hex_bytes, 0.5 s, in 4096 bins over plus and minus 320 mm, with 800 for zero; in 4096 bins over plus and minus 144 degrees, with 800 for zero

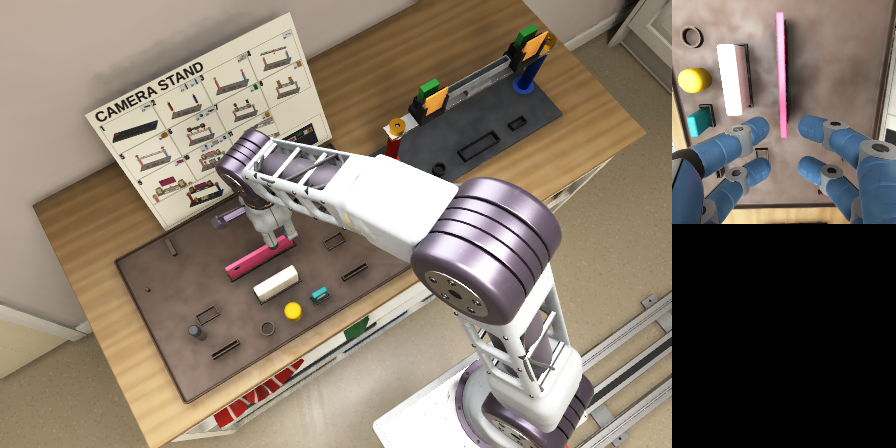R -115 939 337, 0 100 0, -52 0 85, 21, tips 18 -18 146, 18 19 147, -18 19 147, -18 -19 146. Camera 1097, 0 94 34, 100 0 0

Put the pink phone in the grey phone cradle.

9307EC8F0800800800D55800800800800800800800800800800800800
